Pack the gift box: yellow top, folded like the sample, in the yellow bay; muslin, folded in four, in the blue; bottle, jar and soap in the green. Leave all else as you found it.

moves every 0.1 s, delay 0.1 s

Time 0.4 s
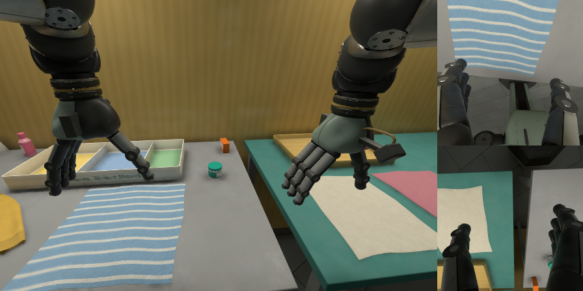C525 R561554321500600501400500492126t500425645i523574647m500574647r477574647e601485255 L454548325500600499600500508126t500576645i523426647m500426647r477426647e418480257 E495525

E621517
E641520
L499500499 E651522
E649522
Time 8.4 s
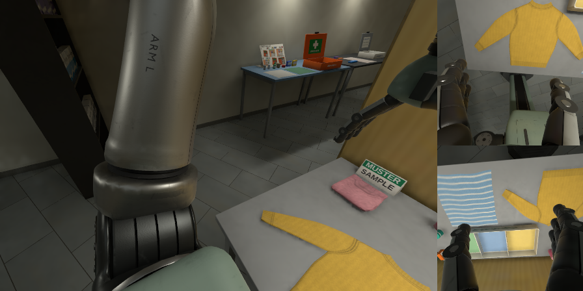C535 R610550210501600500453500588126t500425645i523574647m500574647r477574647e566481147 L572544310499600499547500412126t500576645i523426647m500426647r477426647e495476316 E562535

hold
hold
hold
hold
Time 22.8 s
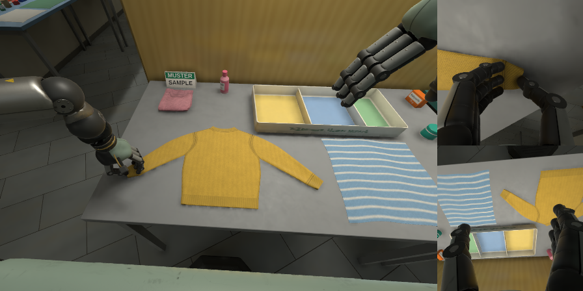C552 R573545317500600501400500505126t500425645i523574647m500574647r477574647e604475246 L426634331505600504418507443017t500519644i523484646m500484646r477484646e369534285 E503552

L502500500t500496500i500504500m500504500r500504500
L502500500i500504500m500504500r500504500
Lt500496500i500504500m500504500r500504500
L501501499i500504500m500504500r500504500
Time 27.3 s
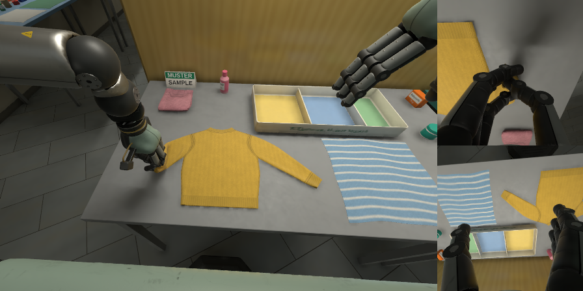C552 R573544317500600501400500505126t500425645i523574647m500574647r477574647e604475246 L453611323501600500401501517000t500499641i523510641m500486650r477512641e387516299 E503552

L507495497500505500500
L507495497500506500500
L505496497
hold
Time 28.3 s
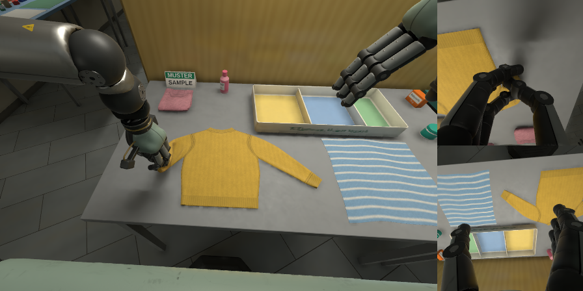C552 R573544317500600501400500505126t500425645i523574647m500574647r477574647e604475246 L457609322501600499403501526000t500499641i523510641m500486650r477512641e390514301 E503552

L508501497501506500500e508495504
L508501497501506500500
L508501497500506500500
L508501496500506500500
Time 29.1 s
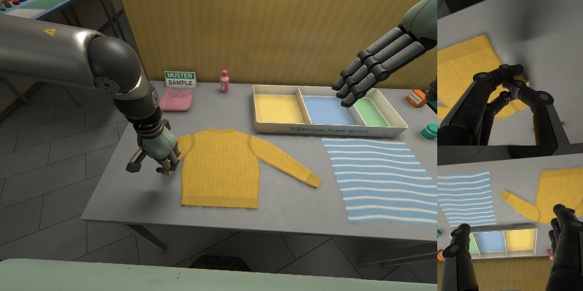C552 R573544317500600501400500505126t500425645i523574647m500574647r477574647e604475246 L464610320500600500410500544000t500499641i523510641m500486650r477512641e397512305 E503552

L512502495500509500500
L513502495500510500500
L513502495501510500500
L513502496501510500500
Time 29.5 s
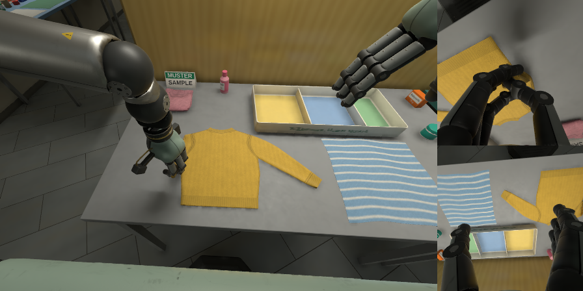C552 R573545317500600501400500505126t500425645i523574647m500574647r477574647e604475246 L470612318500600500417500556000t500498640i523510641m500486650r477512641e402512308 E503552

L513502495500511500500
L514503495500511500500
L514504494500510500500
L515505494500510500500
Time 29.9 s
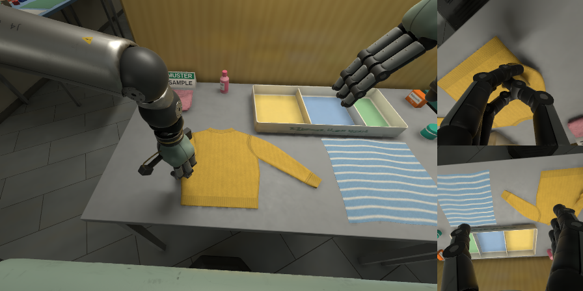C552 R573545317500600501400500505126t500425645i523574647m500574647r477574647e604475246 L476613317500600500428500569000t500498640i523510641m500486651r477512641e409512311 E503552

L515507495500511500500e518499507
L514508495500511500500
L514509494500510500500
L513510494500510500500
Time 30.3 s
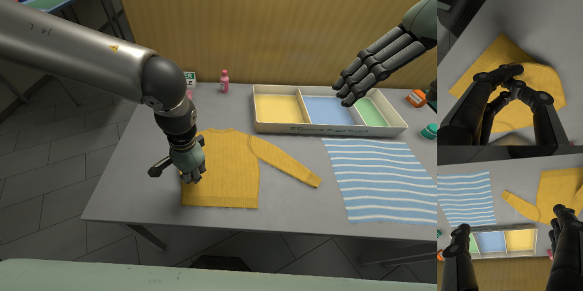C552 R573544317500600501400500505126t500425645i523574647m500574647r477574647e604475246 L482616315500600500439500580000t500498640i523510641m500486651r477512641e416512314 E503552

L512510495501509500500
L512509495501509500500
L511509495500508499500
L510509495500507499500
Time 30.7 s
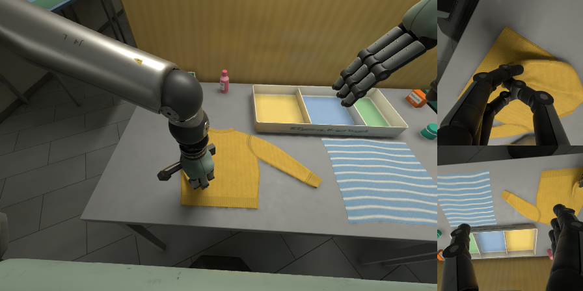C552 R573544317500600501400500505126t500425645i523574647m500574647r477574647e604475246 L488621313500600501451499587000t500498640i523510641m500486651r477512641e423515318 E503552

L509509496500507500500
L508509496500507500500
L506509497500506500500
L505509497500504500500
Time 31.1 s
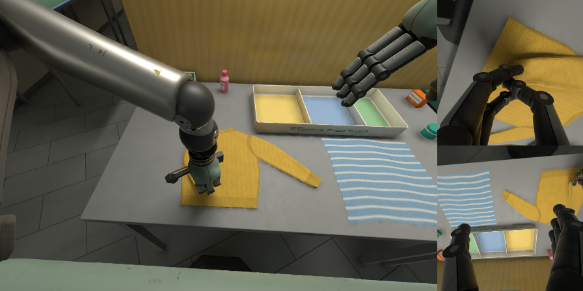C552 R573544317500600501400500505126t500425645i523574647m500574647r477574647e604475246 L492625311500600500461500592000t500498640i523510641m500486651r477512641e428517320 E503552

L504511497500503500500
L502512498
L501507499500501500500
hold
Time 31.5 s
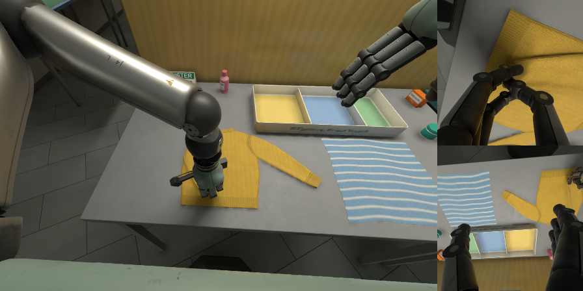C552 R573544317500600501400500505126t500425645i523574647m500574647r477574647e604475246 L493630311500600500464500593000t500498640i523510641m500486651r477512641e431521321 E503552

hold
hold
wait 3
L498500499
hold
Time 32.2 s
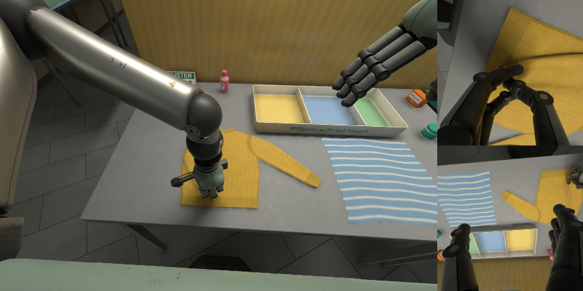C552 R573544317500600501400500505126t500425645i523574647m500574647r477574647e604475246 L493630311500600500464500593000t500498640i523510641m500486651r477512641e430520321 E503552

L499499499
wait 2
Lt500487492r500499500
Lt500497497i500491503m500517492r500490503
Lt500516503i500477506m500498497r500474506
Lt500524504i500465505m500485497r500470505
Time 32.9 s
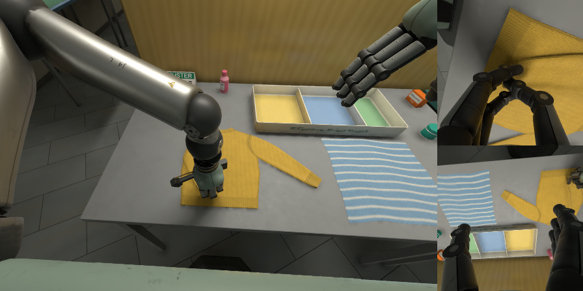C552 R573544317500600501400500505126t500425645i523574647m500574647r477574647e604475246 L493630311500600500464500593000t500499640i523506642m500486650r477507642e430520321 E503552

Lt500531505m500487497r500470503
Li500481501m500487498
Lt500513501m500495499
Lt500505500
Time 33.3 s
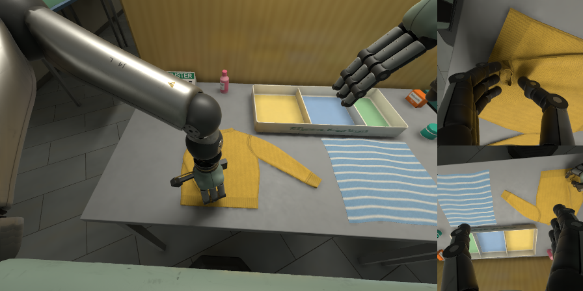C552 R573544317500600501400500505126t500425645i523574647m500574647r477574647e604475246 L493630311500600500464500593036t500527645i523474647m500473647r477475646e430520321 E503552

hold
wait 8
L499499499
L499498499
L500497499
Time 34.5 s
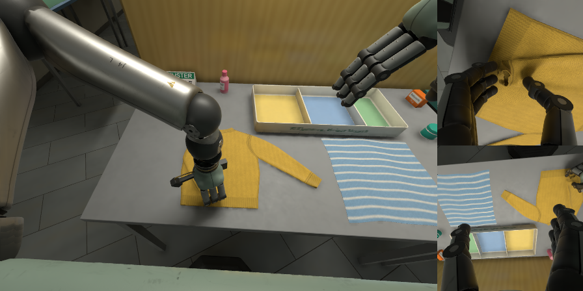C552 R573544317500600501400500505126t500425645i523574647m500574647r477574647e604475246 L493630311500600500464500593040t500529645i523472647m500472646r477472647e430520321 E503552

L500497499
L499497499
L499497499
hold
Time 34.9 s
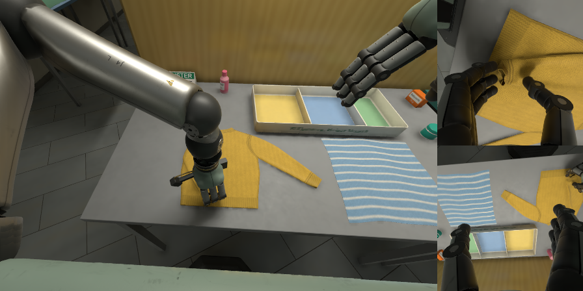C552 R573544317500600501400500505126t500425645i523574647m500574647r477574647e604475246 L493629311500600500464500593040t500529645i523472647m500472646r477472647e430520321 E503552

hold
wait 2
L499489500501499500500
L498479501501498500500e494485494
L496478504500496499500e491484492
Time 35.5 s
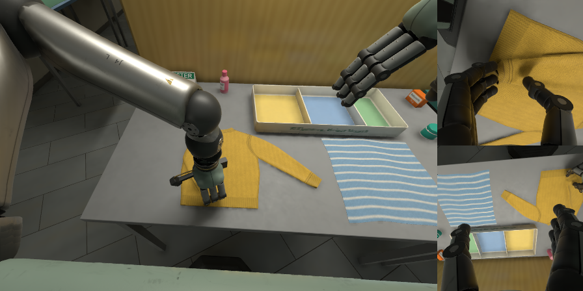C552 R573544317500600501400500505126t500425645i523574647m500574647r477574647e604475246 L493626311500600501463499593040t500529645i523472647m500472646r477472647e429516319 E503552

L495482507500494499500e489489493
L493487511500492500500
L491490516500489500500
L489492520500487500500
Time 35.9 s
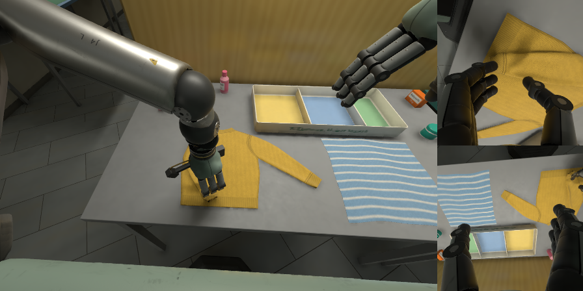C552 R573544317500600501400500505126t500425645i523574647m500574647r477574647e604475246 L491619315500600501454500589040t500529645i523472647m500472646r477472647e424513317 E503552

L487493522500485500500
L486493523500484500500
L485492525500484500500
L485492527500483500500
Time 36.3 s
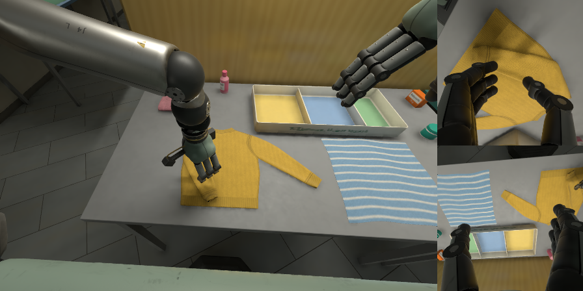C552 R573545317500600501400500505126t500425645i523574647m500574647r477574647e604475246 L486616325500600500435500576040t500529645i523472647m500472646r477472647e417513315 E503552

L485492528500482500500
L484492527500482500500e492499497
L485492527500482500500e494498497
L487494528501483500500
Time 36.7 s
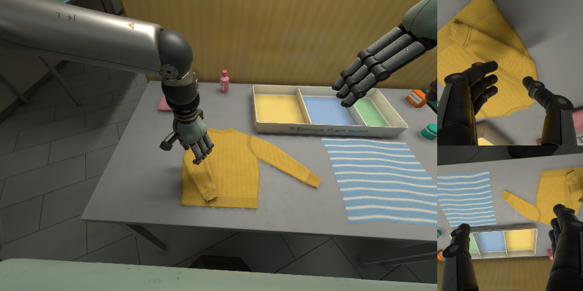C552 R573545317500600501400500505126t500425645i523574647m500574647r477574647e604475246 L479613338500600500417500556040t500529645i523472647m500472646r477472647e414513314 E503552

L488498528501483500500
L491502528500484500500
L493505527500485500500
L495506526501487500500
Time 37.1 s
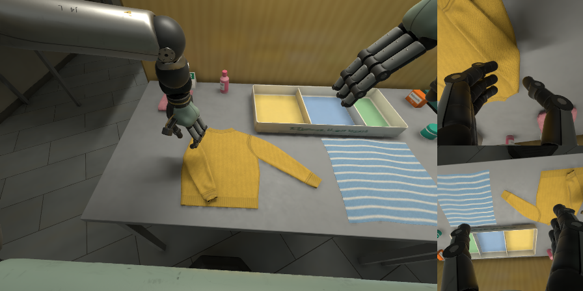C552 R573544317500600501400500505126t500425645i523574647m500574647r477574647e604475246 L475613351500600500406500534040t500529645i523472647m500472646r477472647e414516316 E503552

L495506524501488500500
L495505521500489500500
L496505519500489500500
L496504517501490500500
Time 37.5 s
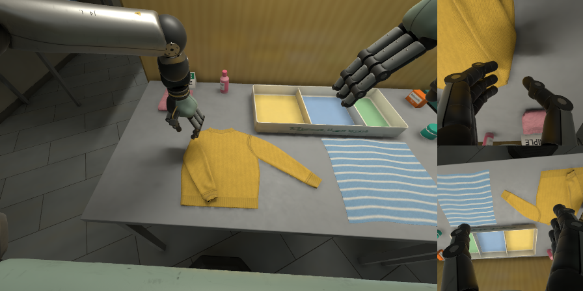C552 R573544316500600501400500505126t500425645i523574647m500574647r477574647e604475246 L473615361500600500401500516040t500529645i523472647m500472646r477472647e417520318 E503552

L497504515501492500500e509503504
L498502509501495500500
hold
hold
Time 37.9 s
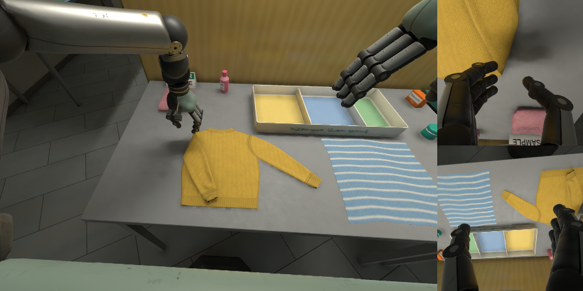C552 R573545316500600501400500505126t500425645i523574647m500574647r477574647e604475246 L472617366500600500400500506040t500529645i523472647m500472646r477472647e419521319 E503552

hold
hold
R500499499
R503499499501501500500
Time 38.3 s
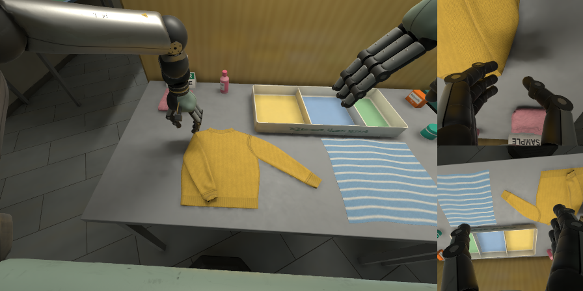C552 R573545316500600501400500505126t500425645i523574647m500574647r477574647e604475246 L472617366500600501400500506040t500529645i523472647m500472646r477472647e419521319 E503552

R507498498501503501500
R511497497502505501500
R514497497502506501500e505502491
R517497496503507501500e505502488
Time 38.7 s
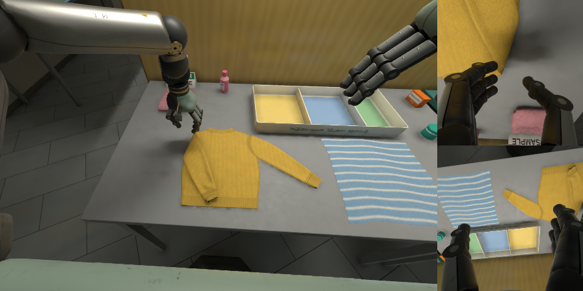C552 R578544316499600503401498512126t500425645i523574647m500574647r477574647e607477243 L472617366500600501400500506040t500529645i523472647m500472646r477472647e419521319 E503552

R520497495503508502500e509505486
R524498493503509503500e512507484
R527498493504510503500e513508482
R528500492504512503500e514510481
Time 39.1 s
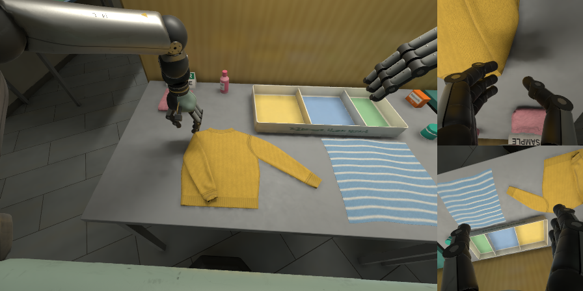C552 R588543314495600509403493525126t500425645i523574647m500574647r477574647e612480235 L472617366500600501400500506040t500529645i523472647m500472646r477472647e419521319 E503552

R529502490504512504500e515513480
R529504489504513505500e516516479
R529506488503513506500e517518479
R529510488503513507500e518520479
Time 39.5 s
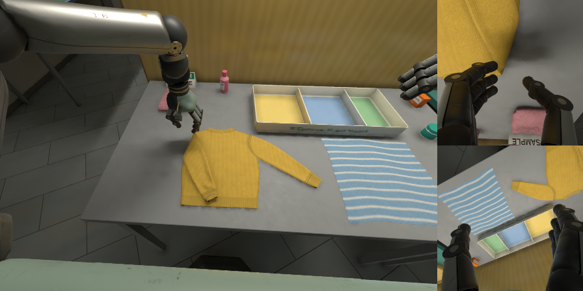C552 R601545310489598515411484542126t500425645i523574647m500574647r477574647e620487225 L472617367500600501400500506040t500529645i523472647m500472646r477472647e419520319 E503552

R527514488503513508500e519523480
R525517488502513508500e520527481
R522521488502512509500e519530484
R518524490501512510500e519533486
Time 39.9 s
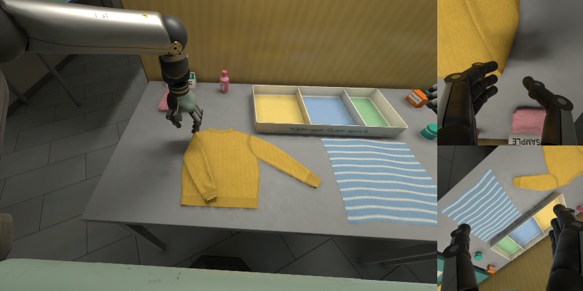C552 R612553306479595522424470557126t500425645i523574647m500574647r477574647e628499215 L472617367500600501400500506040t500529645i523472647m500472646r477472647e419521319 E503552

R512527493500511510500e519534490
R507530495500509510500
R502532498499507510500
R496533501498506511500e517537503
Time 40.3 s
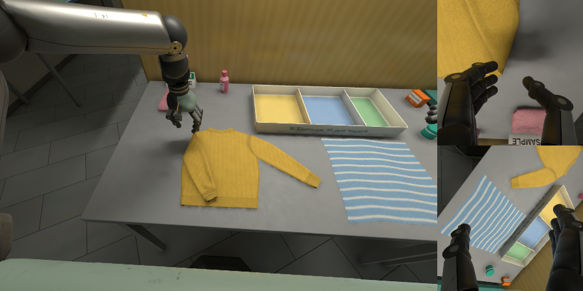C552 R616566304467591526438459567126t500425645i523574647m500574647r477574647e636515212 L472617367500600501400500506040t500529645i523472647m500472646r477472647e419521319 E503552

R491533503498505510500e516539507
R485533506498503509500e515540511
R480531508497501509500e513537517
R475529510496500508500e512534521
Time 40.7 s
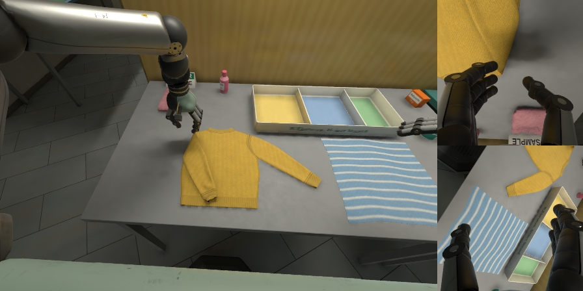C552 R610581307455586524449453572126t500425645i523574647m500574647r477574647e642532216 L472617367500600501400500506040t500529645i523472647m500472646r477472647e419521319 E503552

R471528511496499506500e509530526
R468525512496497505500e508528530
R467522512496496504500e505523533
R467519511496496502500e504517534
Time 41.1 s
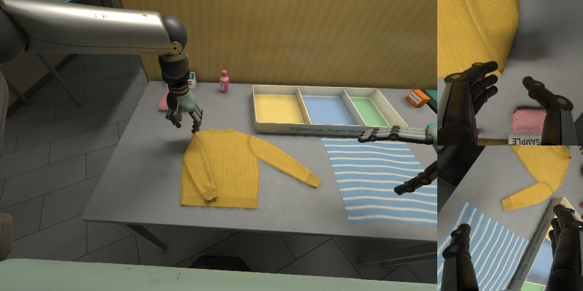C552 R596593312447583517450453573126t500425645i523574647m500574647r477574647e646544227 L472617367500600501400500506040t500529645i523472647m500472646r477472647e419521319 E503552

R466517510496495500500
R467515509496495498500 L499499499
R469513507496495496500e498504536 Le502501501
R472511506497494495500e497497534
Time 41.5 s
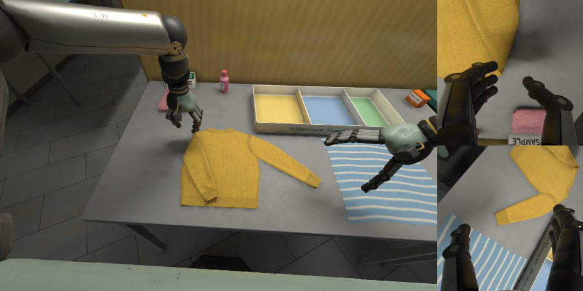C552 R583600316448585507444459572126t500425645i523574647m500574647r477574647e646548242 L472617367500600501400500506040t500529645i523472647m500472646r477472647e419521319 E503552

R475509505497494493500e495492536
R479509504497495492500e493489534
R483508503498496491500e493488530
R488506502499497491500e491485526
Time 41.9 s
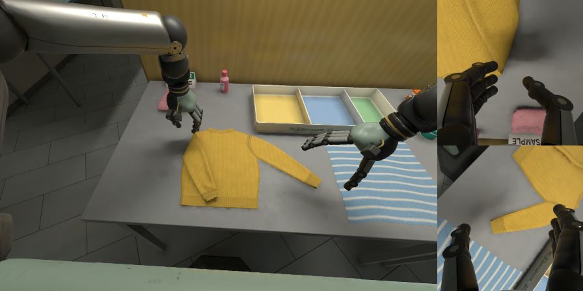C552 R574604318458591500434469569126t500425645i523574647m500574647r477574647e643543256 L472617366500600501400500506040t500529645i523472647m500472646r477472647e419520319 E503552

R492505501499497490500e491482524
R496504501500497490500e489480522
R499503501500498490500e490482519
R502501501500499489500e490480517
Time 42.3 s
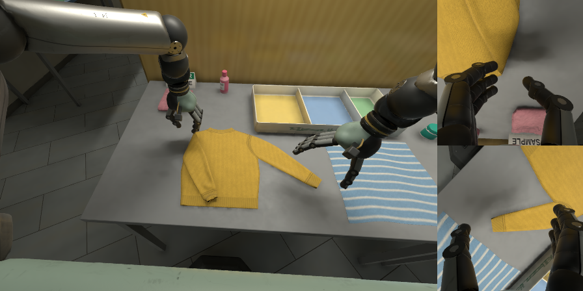C552 R573607319472596498428480566126t500425645i523574647m500574647r477574647e640536264 L472617366500600501400500506040t500529645i523472647m500472646r477472647e419521319 E503552

R504501501500499490500e489479515
R505500501501500490500e489480513
R506499501501500491500e491482510
R508498501501500492500e491483508 L499499499
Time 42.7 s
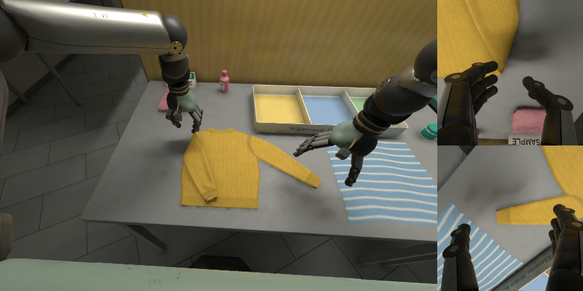C552 R576607320486599498425491566126t500425645i523574647m500574647r477574647e636527269 L472617366500600501400500506040t500529645i523472647m500472646r477472647e419520319 E503552

R508497501501501492500e492485507
R507497500501501493500e492486506
R506498500501501494500e493488505
R505498500501500495500e494491505
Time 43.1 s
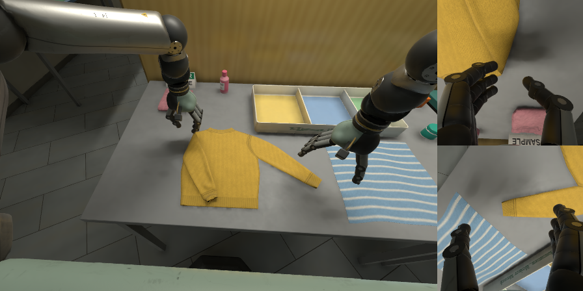C552 R580607321496600499426498567126t500425645i523574647m500574647r477574647e633521271 L472617366500600501400500506040t500529645i523472647m500472646r477472647e419520319 E503552

R504498500500500497500e496493503
R503498499500501498500
hold
hold
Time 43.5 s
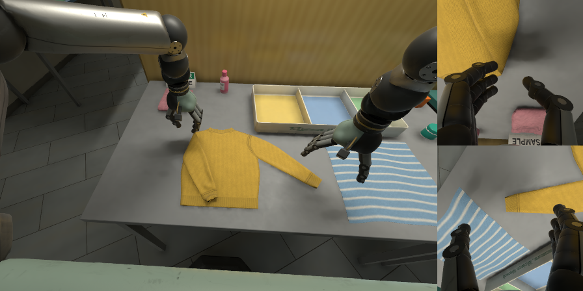C552 R581606321500600500426500567126t500425645i523574647m500574647r477574647e632519271 L472617366500600501400500506040t500529645i523472647m500472646r477472647e419520319 E503552

hold
hold
hold
R498498498
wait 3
R499501499t500503500i500497500m500497500r500497500
R499503499t500506500i500494500m500494500r500494500
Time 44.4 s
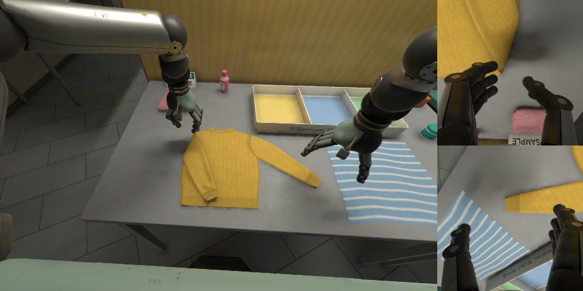C552 R581606321500600500426500567126t500425645i523574647m500574647r477574647e632519271 L472617366500600501400500506040t500529645i523472647m500472646r477472647e419520319 E503552

R500504499501500500500t500509500i500491500m500491500r500491500
R500504499t500510500i500490500m500490500r500490500
R499504499t500510500i500490500m500490500r500490500
R499504499t500508499i500490499m500490499r500490499
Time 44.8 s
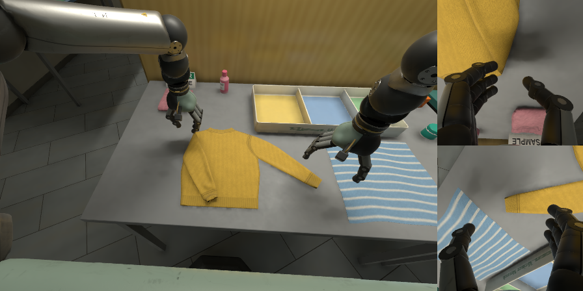C552 R581608321500600501426499567109t500435646i523562647m500562647r477562647e632520271 L472617366500600501400500506040t500529645i523472647m500472646r477472647e419520319 E503552

R499505499501499501500t500506499i500489499m500489499r500489499
R499506499t500506500i500489500m500489500r500489500
R500507499t500507500i500489500m500489500r500489500
R500507499501500501500t500508499i500489500m500489500r500489500
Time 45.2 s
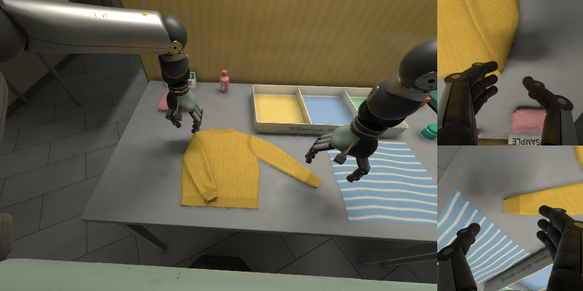C552 R581611321499600501425498567089t500443645i523549646m500549646r477549646e633522271 L472617366500600501400500506040t500529645i523472647m500472646r477472647e419520319 E503552

R499507499t500509500i500489500m500489500r500489500
R499508499t500509500i500489500m500489500r500489500
R500508499501500500500t500510500i500488500m500488500r500488500
R500507499501500501500t500510500i500488500m500488500r500488500
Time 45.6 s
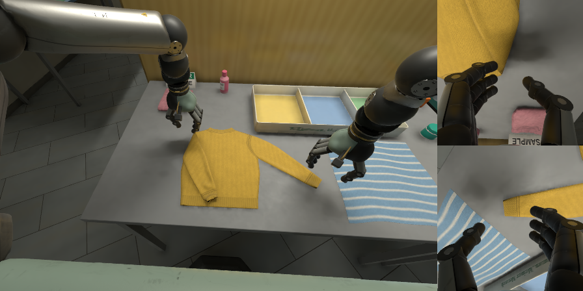C552 R581615321498600502425497567066t500452645i523536647m500536647r477536647e634524271 L472617366500600501400500506040t500529645i523472647m500472646r477472647e419520319 E503552

R499507499t500510500i500495500m500495500r500495500
R499507499501500501500t500510500i500495500m500495500r500495500
R499506499t500511500i500497500m500497500r500497500
R500506499t500512500i500497500m500497500r500497500
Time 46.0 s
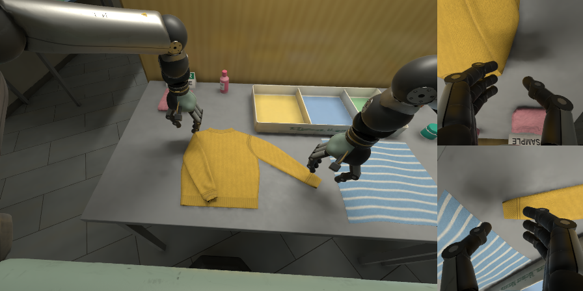C552 R581618321496600503426495567046t500463645i523527647m500527647r477527647e635526270 L472617366500600501400500506040t500529645i523472647m500472646r477472647e419520319 E503552

R499505499501500500500t500506499i500496500m500496500r500496500
R499505499t500501500i500499500m500499500r500499500
R499504499501500501500t500502500
R499504499t500505499i500498500m500498500r500498500e499499501
